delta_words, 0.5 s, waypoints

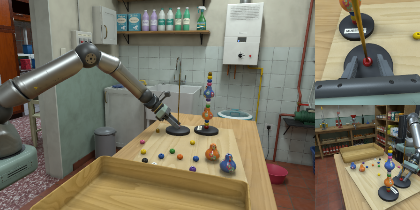R 109 358 1114, 76 64 -12, -16 0 -99, 44. Camera 406, 0 22 97, 100 -2 0

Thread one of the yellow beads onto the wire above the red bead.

R left 40 up 16 near 14
